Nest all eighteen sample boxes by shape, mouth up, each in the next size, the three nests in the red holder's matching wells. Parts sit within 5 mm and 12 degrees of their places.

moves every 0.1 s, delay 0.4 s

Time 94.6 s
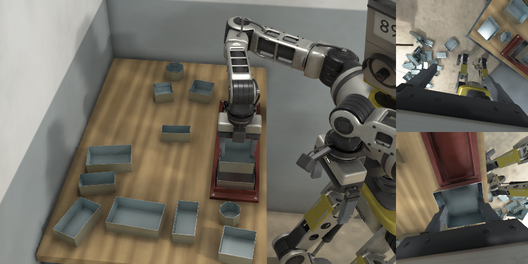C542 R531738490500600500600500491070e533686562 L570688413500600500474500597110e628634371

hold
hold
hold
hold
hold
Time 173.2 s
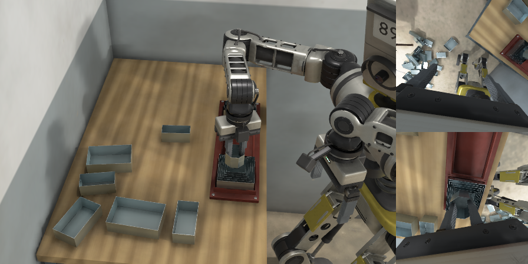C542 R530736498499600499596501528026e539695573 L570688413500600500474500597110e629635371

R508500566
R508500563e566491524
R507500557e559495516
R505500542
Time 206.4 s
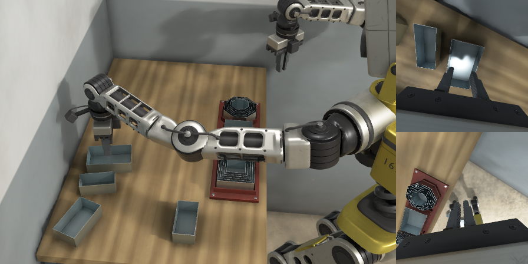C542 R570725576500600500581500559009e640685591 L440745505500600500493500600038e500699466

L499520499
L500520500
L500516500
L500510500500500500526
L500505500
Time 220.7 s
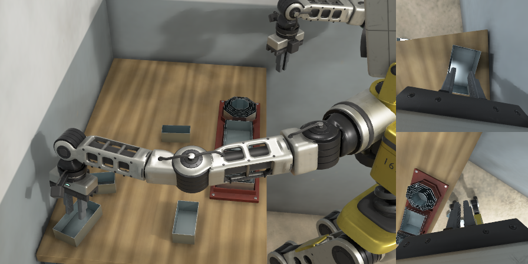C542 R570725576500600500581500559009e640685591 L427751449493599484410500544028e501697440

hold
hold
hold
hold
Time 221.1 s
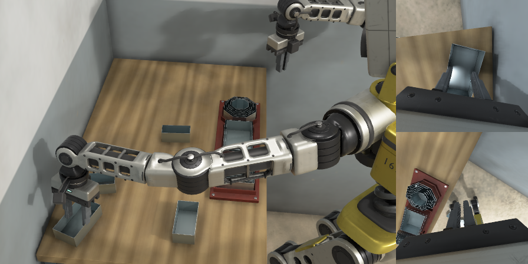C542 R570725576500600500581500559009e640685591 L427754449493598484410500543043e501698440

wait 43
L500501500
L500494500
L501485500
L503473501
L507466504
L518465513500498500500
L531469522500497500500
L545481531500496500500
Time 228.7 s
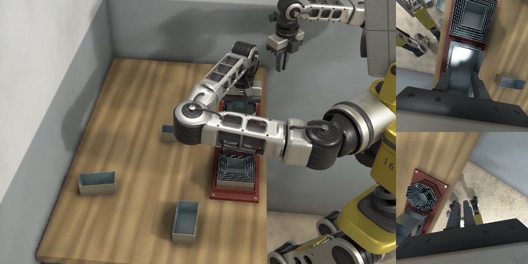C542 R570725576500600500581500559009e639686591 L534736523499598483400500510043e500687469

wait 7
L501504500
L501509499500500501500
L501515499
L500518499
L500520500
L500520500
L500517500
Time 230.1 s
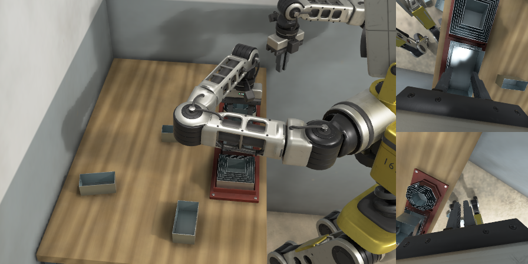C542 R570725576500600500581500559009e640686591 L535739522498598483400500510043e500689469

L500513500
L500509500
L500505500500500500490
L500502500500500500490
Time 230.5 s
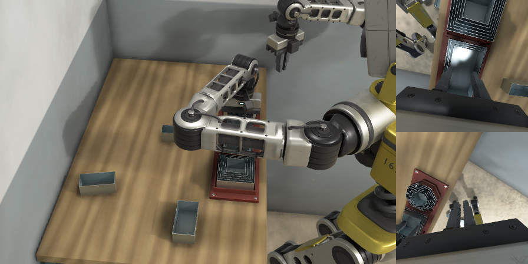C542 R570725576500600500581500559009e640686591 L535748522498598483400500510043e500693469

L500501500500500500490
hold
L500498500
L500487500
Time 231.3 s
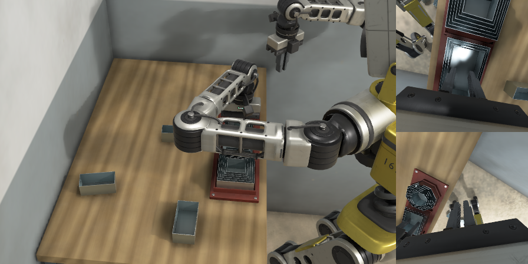C542 R570725576500600500581500559009e640686591 L535748522498598482400500510029e500693469

L478498459503500500500
L474500450503500499500
L473500447503501499500
L473500447503500500500
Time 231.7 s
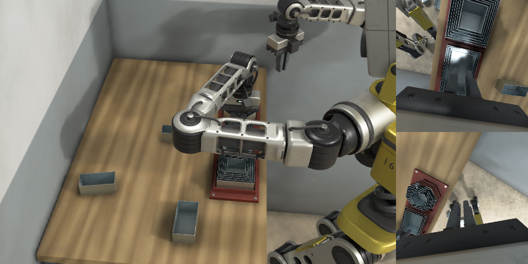C542 R570725576500600500581500559009e640686591 L531741516498599485400499510018e499690460

L472500447503500500500
L472500446503500500500
L472500446503500500500
Re499500500 L473500447503500500500e544504447
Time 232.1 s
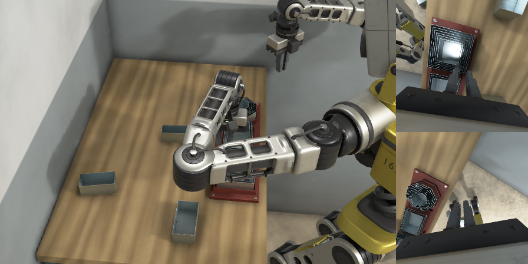C542 R570725576500600500581500559009e640686591 L520741494499599490400500510018e504691429

L472501447503500500500e545506456
L473504449503500500500e543505465
L476508453502501500500e536502475
L482509466502501500500e526502483
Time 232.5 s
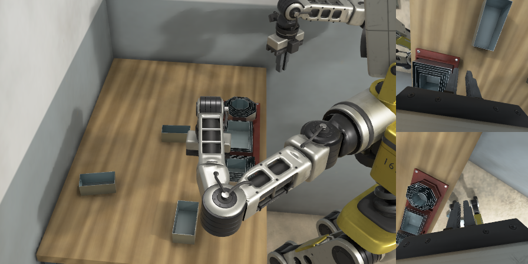C542 R570725576500600500581500559009e640686591 L508741470499600495400500510018e521691402

L489509478501500500500
L495505489
L498502497
hold
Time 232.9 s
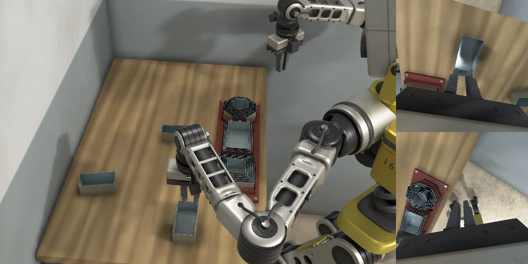C542 R570725576500600500581500559009e640686591 L498743451500600500401499511018e537693391

hold
L501507501
L501514501
L501519500
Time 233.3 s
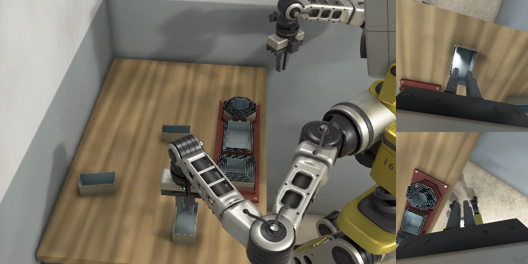C542 R570725576500600500581500559009e639686591 L497745449500600500401500510018e539693390

L500520500
L500516500
L500510500500500500526
L500505500
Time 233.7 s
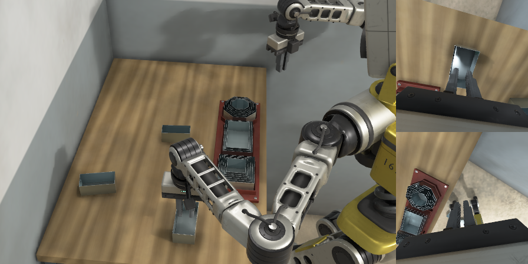C542 R570725576500600500581500559009e639686591 L497750449500600500401500510018e538692390

hold
hold
hold
hold
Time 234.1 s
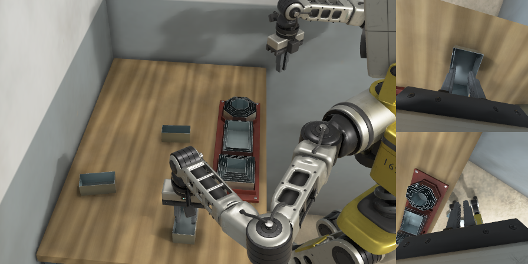C542 R570725576500600500581500559009e639686591 L497755449500600500401500510033e538692390

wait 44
L500500500
L500494500e501503500
L501485501e501503499
L503474505e499501500
L506467511e494502503
L512465525
L519470538
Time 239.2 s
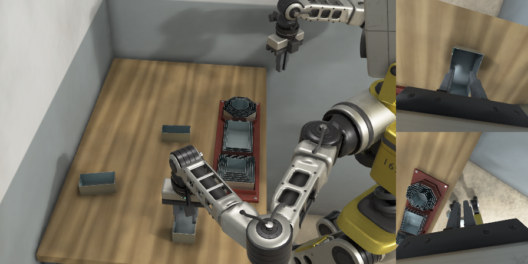C542 R570725576500600500581500559009e639686591 L497752449500600500401500510033e538693390

L525482549
L528494554
L528500555
L528500555
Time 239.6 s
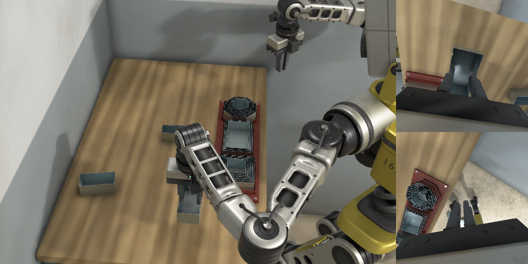C542 R570725576500600500581500559009e639686591 L502738459499600500401499510033e532693394

L529500556
L529500556
Re500501500 L528500555e472495565
L528500555
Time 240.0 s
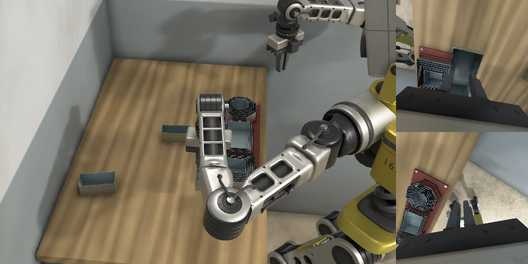C542 R570725576500600500581500559009e639686591 L514736482499600499401499510033e514691411

L527500553
L525500548501500499500
L519500536
L512500523
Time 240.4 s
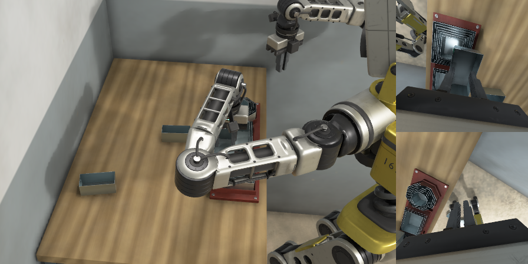C542 R570725576500600500581500559009e639686591 L526736506499600499401499510033e501689440

L505500510
L501500503
hold
hold
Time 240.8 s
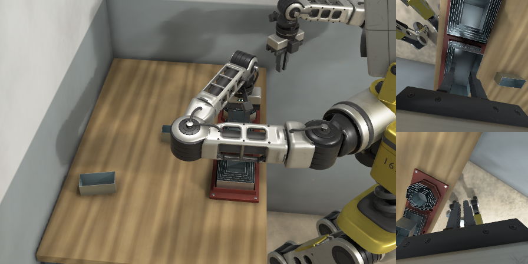C542 R570725576500600500581500559009e639686591 L534736522500600500401500510033e499689460

hold
hold
hold
L499499499
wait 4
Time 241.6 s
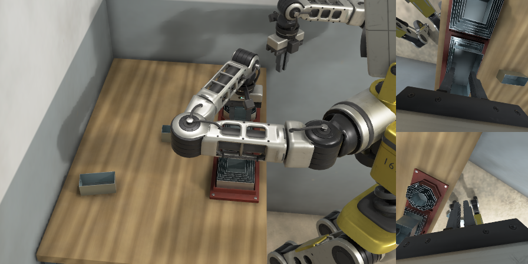C542 R570725576500600500581500559009e639686591 L535736523500600500401500510033e499689460

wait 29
L501504500
L501509500500499500500
L500514500
L500517500
L500519500e500504500
L500519500
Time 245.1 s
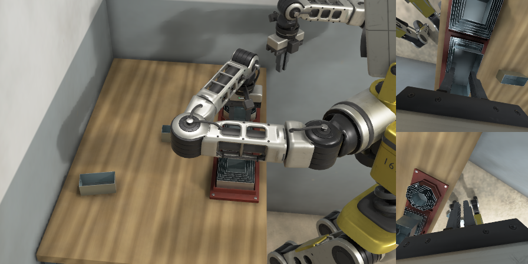C542 R570725576500600500581500559009e639686591 L535737523500600500401500510033e499690460

L500516500
L500513500
L500508500
L500505500500500500490
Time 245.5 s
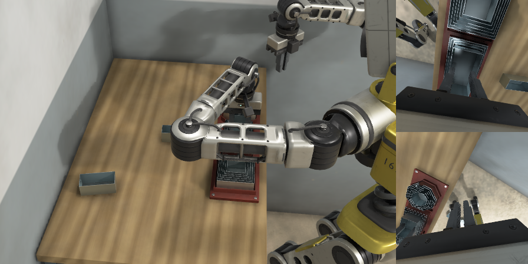C542 R570725576500600500581500559009e639686591 L535745523500600500400500509033e499692460

L500502500500500500490
L500501500500500500490
L500500500500500500495
L500498500
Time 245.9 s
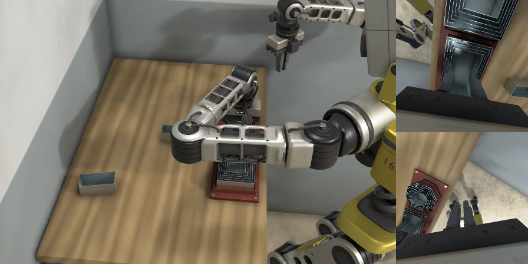C542 R570725576500600500581500559009e639686591 L535750523500600500400500509033e499694460

L500487500
L499476500
L492477497
L482486492500499500540
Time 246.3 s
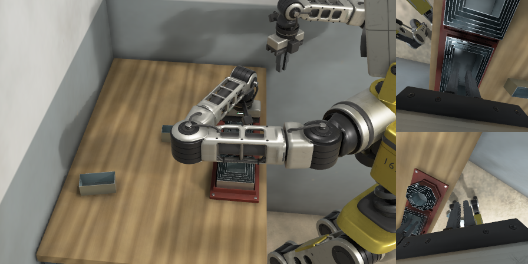C542 R570725576500600500581500559009e639686591 L535750523500600500400500509018e499694460

L465493486500498500500
L451498480499497500500
L442500475499496500500
L439500474500496500500
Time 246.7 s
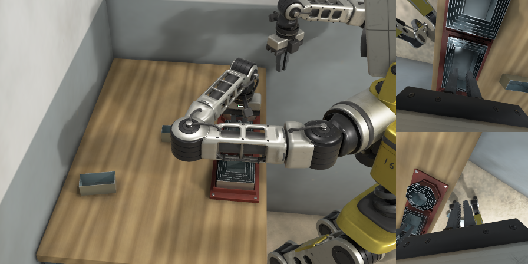C542 R570725576500600500581500559009e639686591 L532742522500600500400500509033e499691457

L437500474500496501500
L437500474500496501500
L437500474500497501500
L438500474500497501500
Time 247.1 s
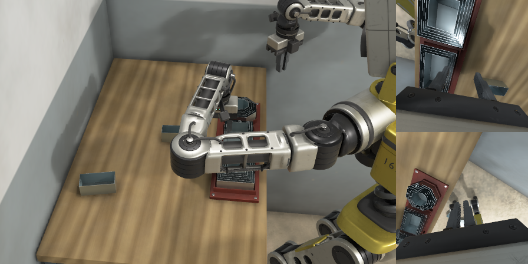C542 R570725576500600500581500559009e639686591 L511741513500600500400500504058e501691440

L438500474500496500500
Re501500500 L437500475500496500500e499496502
L437500475500496501500
L438500476500496501500
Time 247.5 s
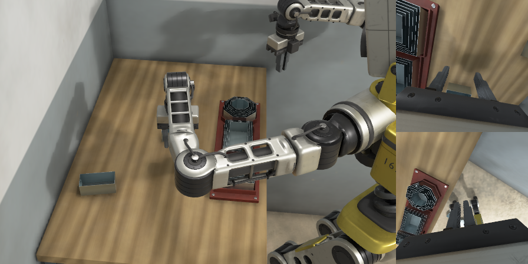C542 R570725576500600500581500559009e639686591 L484741501500600500400500499058e503692432

L442503477499497501500
L447506480499497501500
L460508485
L473508490500498502500
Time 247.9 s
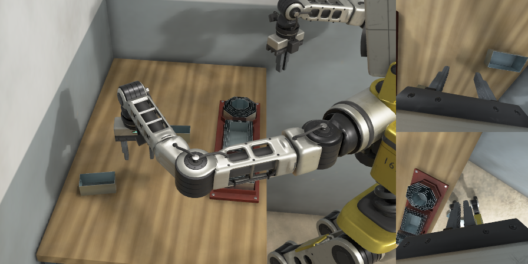C542 R570725576500600500581500559009e640686591 L457741490501600500400501493058e502691435

L485506496
L494502500500500501500
hold
hold
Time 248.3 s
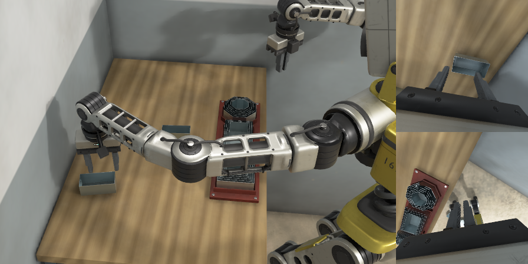C542 R570725576500600500581500559009e639686591 L438744481501600500401501489058e499691446

hold
hold
hold
L500501501
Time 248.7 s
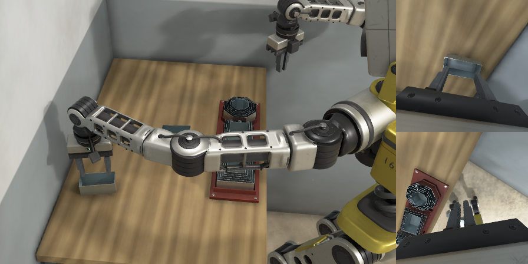C542 R570725576500600500581500559009e639686591 L435745481500600500401500489058e499692448

hold
hold
hold
L500507500
L500514501
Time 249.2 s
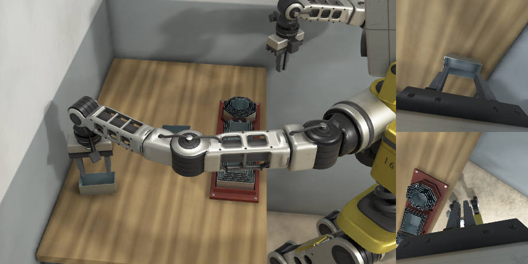C542 R570725576500600500581500559009e639686591 L435745481500600500401500489058e499692448

L500519501
L500520500
L500516500
L500511500500500500527
hold
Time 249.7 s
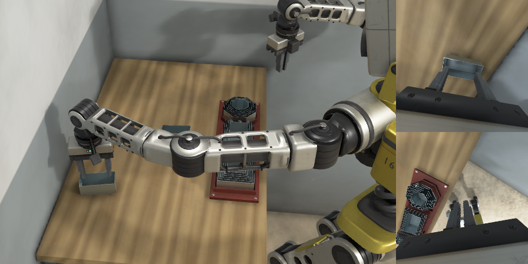C542 R570725576500600500581500559009e639686591 L435749481500600500401500489058e499694449

hold
L500501500
hold
hold
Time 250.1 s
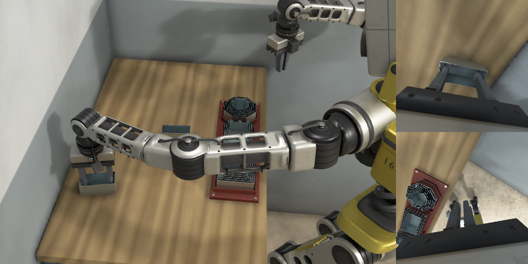C542 R570725576500600500581500559009e639686591 L435755481500600500401500488074e499695449

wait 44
L500499500
L500493500
L500484500
L504473502500503500500
L511466505500506500500
L525466511500513500500
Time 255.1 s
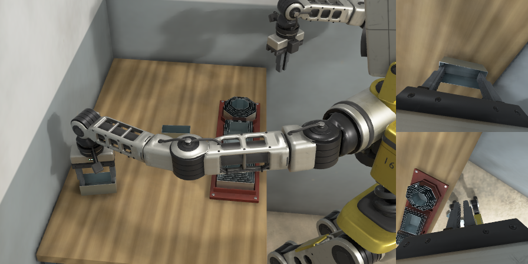C542 R570725576500600500581500559009e639686591 L435754481500600500401500488074e499695449

L539470517500520500500
L550481520500525500500
L555493522500528499500
L557500523500529499500
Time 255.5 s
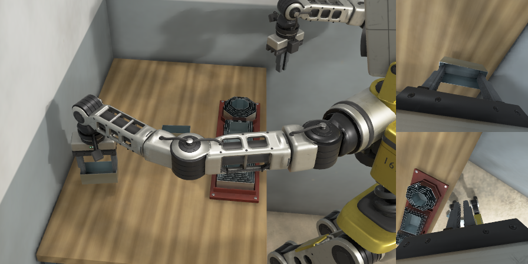C542 R570725576500600500581500559009e639686591 L440741484500600500400500499074e500691443

L557501524500529499500
Re500500499 L558501524500529499500e501497496
L558501524500530499500
L557500524500529499500
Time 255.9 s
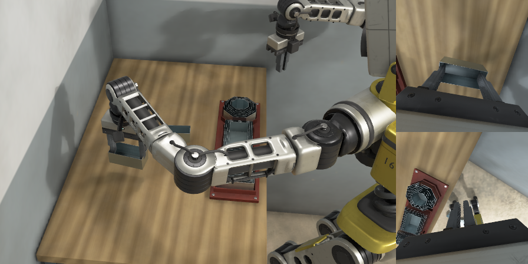C542 R570725576500600500581500559009e639686591 L463736493499600500407499538074e502691433

L558500524500529499500
L558501524500530499500
L557500524500530499500
L557500524499529499500
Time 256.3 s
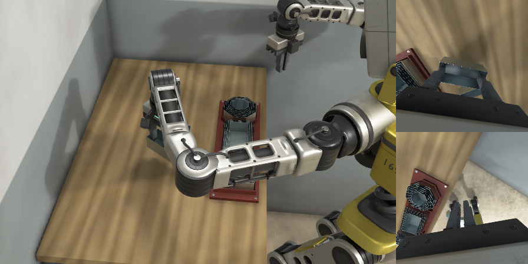C542 R570725576500600500581500559009e639686591 L487736503499600500432499573074e502690433

L557501524499529499500
L555501523500528499500
L549500520500525499500e498496537
L537499515500518499500e500494530
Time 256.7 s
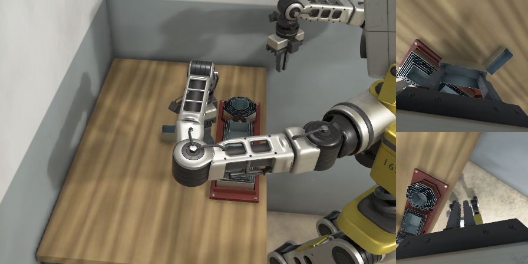C542 R570725576500600500581500559009e639686591 L511736513499600500469500595074e500690443

L523500510500512499500
L511500504
hold
L500500500501500500500
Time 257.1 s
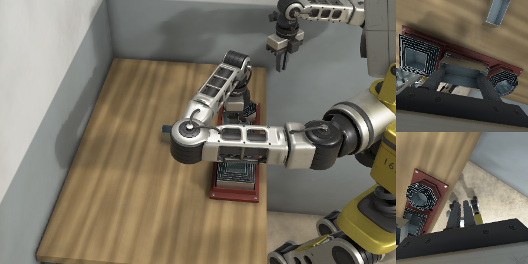C542 R570725576500600500581500559009e639685591 L532736522499600499505501600074e499688458

hold
hold
hold
hold
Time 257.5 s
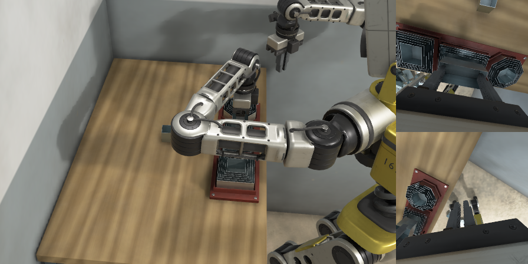C542 R570725576500600500581500559009e640686591 L535736523500600500510500600074e499688461

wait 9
L500504500
L500510500
L500518500
L500524500
L500524500
L500520500
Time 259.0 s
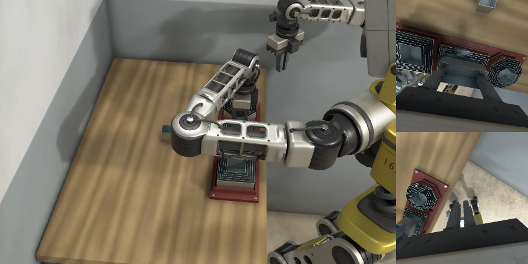C542 R570725576500600500581500559009e640686591 L535738523500600500510500600074e499689460

L500512500
L500506500500500500490
L500502500500500500490
L500501500500500500494
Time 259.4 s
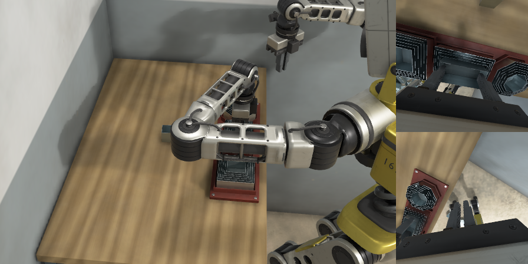C542 R570725576500600500581500559009e640686591 L535747523500600500510500600074e499693460

hold
L500498500
L500487500
L498476500500500500460
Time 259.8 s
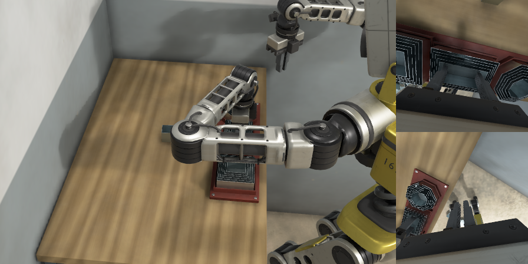C542 R570725576500600500581500559009e640686591 L535750523500600500510500600058e499694460

L492478502500500500460
L482487504500499500471
L465495507
L449499510499498500500
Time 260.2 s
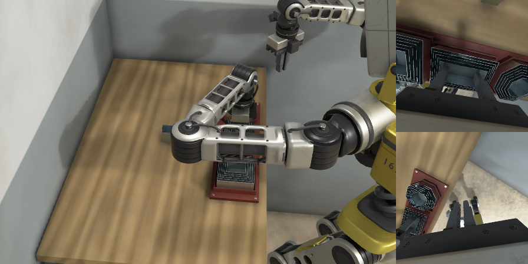C542 R570725576500600500581500559009e640686591 L535746523500600500510500600044e499692460

L440500513499497500500
L437501514500497500500
L439504513501498500500
L444507512501498501500e500499509
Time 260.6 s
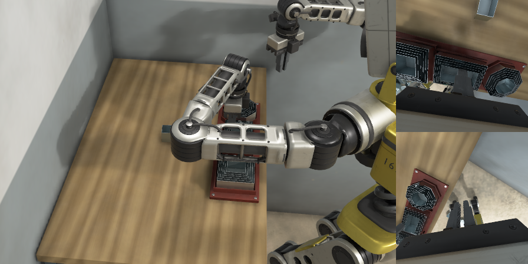C542 R570725576500600500581500559009e640686591 L523741525500600500509500600000e499691457

L458508509
L473508506500499501500
L487506503
hold
